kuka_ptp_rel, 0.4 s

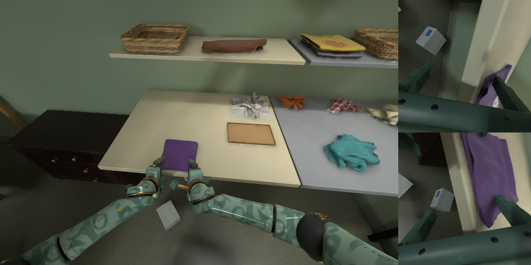R joints 41 7 -85 80 1 -61 16, 473 86 790, 72 35 -60, 64 -1 77, 110. L joints 8 32 -41 104 -1 -59 -15, 472 208 788, 77 0 -63, 63 1 77, 110. Torso joints 367. Base. Head 6 46. Camera 136 8 1405, 69 7 -72, 10 -99 0

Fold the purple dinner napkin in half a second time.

R: PTP_REL {A1 -4.52, A2 0.05, A3 -1.31, A4 0.11, A5 -13.37, A6 -1.11, A7 6.05}
R: GRIP(109.8)
L: PTP_REL {A1 -6.34, A2 -0.50, A3 1.02, A4 -0.13, A5 -16.80, A6 7.25, A7 6.72}
